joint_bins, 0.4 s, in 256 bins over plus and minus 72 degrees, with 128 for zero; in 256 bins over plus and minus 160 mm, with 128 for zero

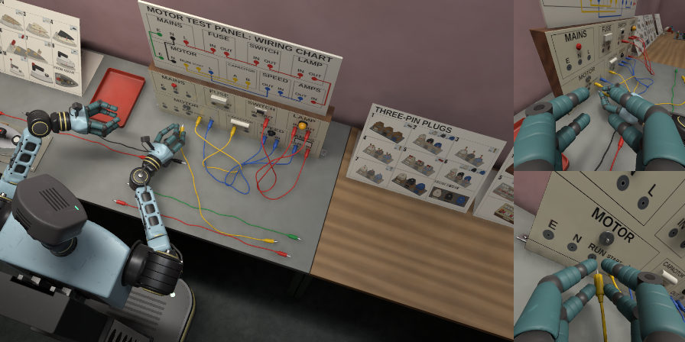R joints 8 -7 -38 86 -77 -50 131, 585 -36 69, 98 -18 -11, -8 -81 58, 3, tips 19 -10 131, 19 10 131, -19 12 132, -19 -12 132. L joints 7 28 0 123 75 -63 57, 502 127 209, 55 -78 -29, -82 -57 0, 23, tips 19 19 131, 19 -20 131, -19 -19 131, -19 19 131. Torso joints 663. Base. Camera -121 -527 1682, 37 11 -92, 32 -95 2

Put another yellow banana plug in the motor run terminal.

132 127 129 121 126 129 132 7 128 128 128 128 128 128 128 127 127 128 130 126 128 128 128 128 128 128 128 52 128 128 128 128 128 128 128 128 128 128 128 128 128 128 128 128
